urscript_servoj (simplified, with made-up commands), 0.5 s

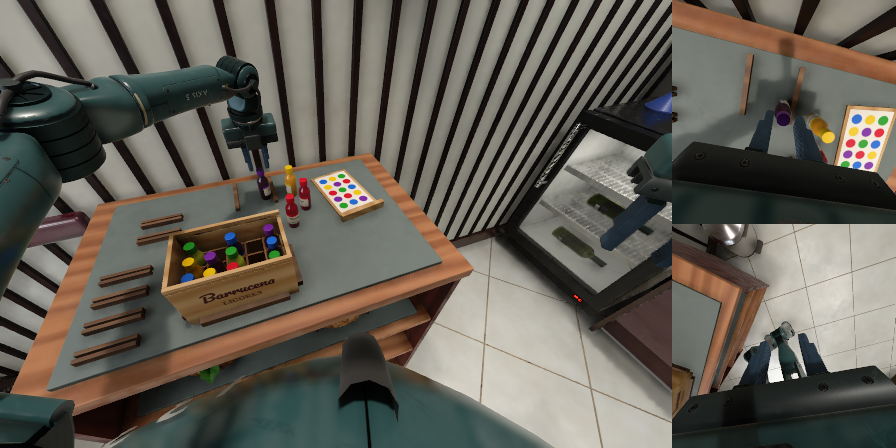R joints 140 77 -119 122 -70 102 -110, 335 -335 234, 0 0 -100, -43 -90 0, 40. L joints 97 24 -105 50 -85 79 -130, 653 252 119, 16 8 -98, 42 -91 0, 29. Torso joints 386. Base. Head 5 45. Camera 110 7 467, 70 6 -71, 9 -100 0
right: servoj([2.4516, 1.3401, -2.0687, 2.1319, -1.2224, 1.7793, -1.9222])
right: rq_move(163)
left: servoj([1.7012, 0.4242, -1.8371, 0.8646, -1.4788, 1.3754, -2.2756])
left: rq_move(188)
set_torso([0.386])
set_base([0.000, 0.000, 0.0000])
set_head([0.0868, 0.7864])

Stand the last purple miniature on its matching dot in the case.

left: servoj([1.6706, 0.4247, -1.8418, 0.8657, -1.4893, 1.3442, -2.2695])
set_base([0.000, 0.000, 0.0001])
set_head([0.0847, 0.7864])
